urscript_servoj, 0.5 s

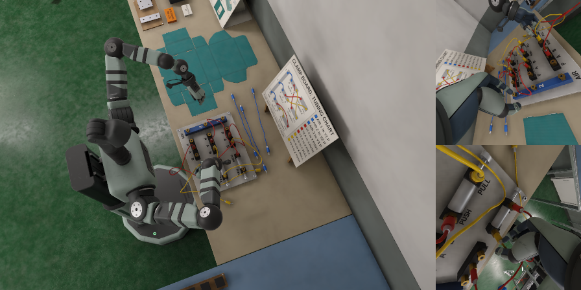R joints 121 32 62 122 51 -38 115, 335 -58 891, -7 75 -66, -52 -59 -62, 7, tips 13 22 104, 14 47 103, 5 36 62, -8 33 55. L joints 160 59 28 119 37 -33 -86, 420 227 988, -1 0 -100, -45 89 0, 13, tips 12 -22 104, 13 -57 106, 6 -37 62, -8 -34 55. Torso joints 658. Base. Camera 323 -523 2408, 8 33 -94, 94 -33 -4
servoj([2.1086, 0.5588, 1.0768, 2.1293, 0.8911, -0.6675, 2.0042]) # right
rq_move(232) # right
set_thumb([0.013, 0.022, 0.104]) # right
set_index([0.014, 0.047, 0.103]) # right
set_middle([0.005, 0.036, 0.062]) # right
set_ring([-0.008, 0.033, 0.055]) # right
servoj([2.7885, 1.0279, 0.4960, 2.0812, 0.6399, -0.5672, -1.4989]) # left
rq_move(215) # left
set_thumb([0.012, -0.022, 0.104]) # left
set_index([0.013, -0.057, 0.106]) # left
set_middle([0.006, -0.037, 0.062]) # left
set_ring([-0.008, -0.034, 0.055]) # left
set_torso([0.658])
set_base([0.000, 0.000, 0.0000])

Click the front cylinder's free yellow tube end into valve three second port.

servoj([2.0839, 0.5404, 1.0673, 2.1146, 0.8816, -0.6472, 2.0013]) # right
rq_move(170) # right
set_thumb([0.012, 0.022, 0.104]) # right
set_index([0.012, 0.085, 0.104]) # right
set_middle([0.005, 0.037, 0.063]) # right
set_ring([-0.008, 0.033, 0.056]) # right
servoj([2.7836, 1.0229, 0.4977, 2.0720, 0.6376, -0.5734, -1.4997]) # left
set_index([0.013, -0.058, 0.105]) # left
set_middle([0.005, -0.037, 0.062]) # left
set_torso([0.657])
set_base([0.000, 0.000, -0.0002])
